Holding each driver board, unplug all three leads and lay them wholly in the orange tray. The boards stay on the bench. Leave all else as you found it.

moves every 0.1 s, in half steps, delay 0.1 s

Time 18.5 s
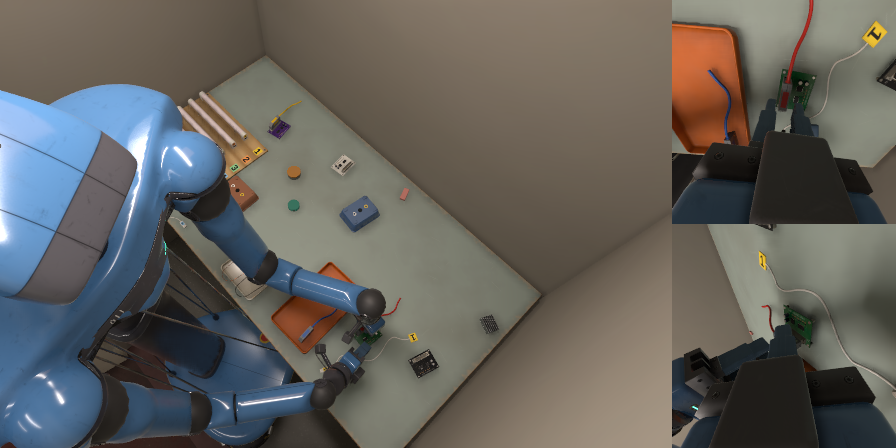C565 R529839311555556562463583458000e419790262 L527835325500600500562500422024e455790355

hold
R507506505 L500516500
R513516511500498500500 L499532497
R515522518 L498538499
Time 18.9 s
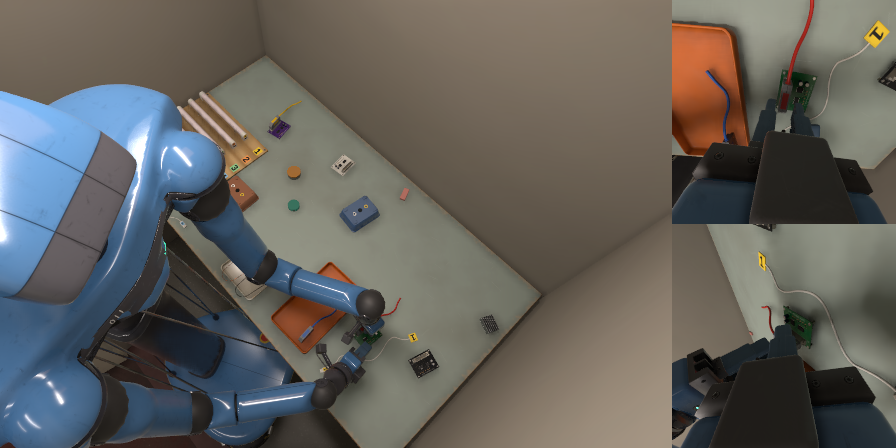C565 R530840312555556562463583458000e421790263 L527838325500600500562500422024e454790355

R515526518500498500500 L500538500
R514522515 L500536500
R508518513 L500528500500498500476
R504516512 L500514500
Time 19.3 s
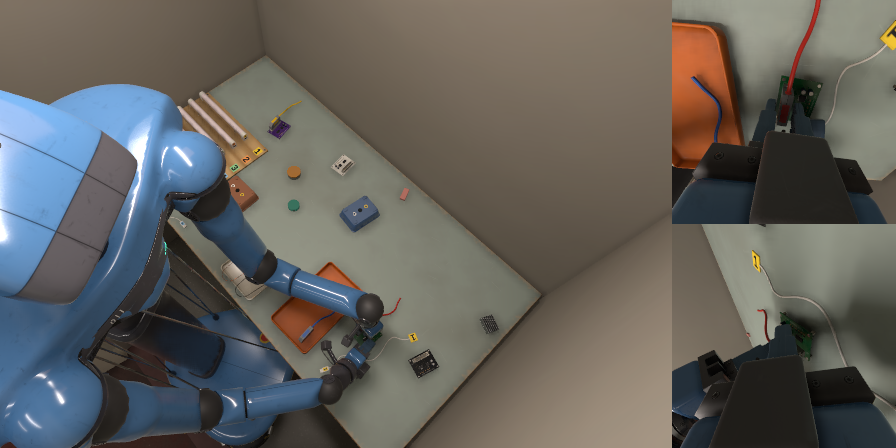C565 R533845315555556562463583458000e425789264 L527845325500600500563500422024e454790356

R502516511 L500504500
R499518508
R494520506
R492524504
